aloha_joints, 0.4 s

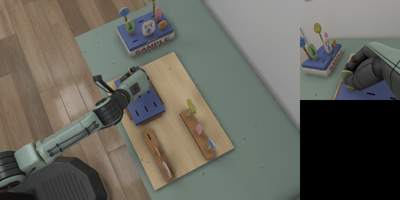R joints -3 9 87 35 -52 11, 666 186 910, 7 67 -74, 100 -7 4, 0, tips 20 45 149, 31 64 150, 8 64 150, -13 50 71. Torso joints 741. Camera 543 -293 1846, 14 35 -93, 88 -47 -4
[-0.060, 0.165, 1.522, 0.611, -0.907, 0.186, 0.00, 0.020, 0.045, 0.149, 0.031, 0.064, 0.150, 0.008, 0.064, 0.150, -0.013, 0.050, 0.071, 0.741]

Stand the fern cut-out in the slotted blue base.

[-0.060, 0.166, 1.500, 0.621, -0.890, 0.171, 0.00, 0.020, 0.047, 0.149, 0.031, 0.063, 0.150, 0.008, 0.063, 0.150, -0.013, 0.050, 0.071, 0.741]
